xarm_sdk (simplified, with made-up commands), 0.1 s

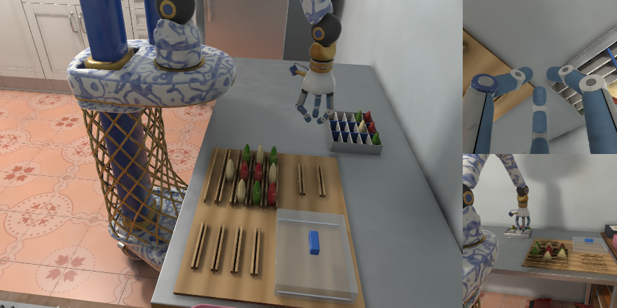R 483 -121 102, 5 3 -100, 94 33 6, 21, tips 0 -18 147, 16 9 147, -16 9 147. Base. Camera 354 -1044 629, -10 80 -60, 99 13 2
arm.set_servo_cartesian([483.5, -120.9, 102.3, 176.7, -0.9, 109.5])
arm.set_gripper_position(123)
arm.move_thumb(0.0, -18.4, 146.8)
arm.move_index(15.8, 8.9, 146.8)
arm.move_middle(-15.9, 8.8, 146.6)
base.move(0.0, 0.0, 0.0)

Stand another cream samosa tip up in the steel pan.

arm.set_servo_cartesian([441.7, -158.0, 102.1, 177.7, -0.6, 109.9])
arm.set_gripper_position(124)
arm.move_thumb(0.0, -18.5, 146.8)
arm.move_index(16.0, 8.9, 146.7)
arm.move_middle(-16.1, 8.8, 146.5)
base.move(-0.1, -0.1, 0.0)
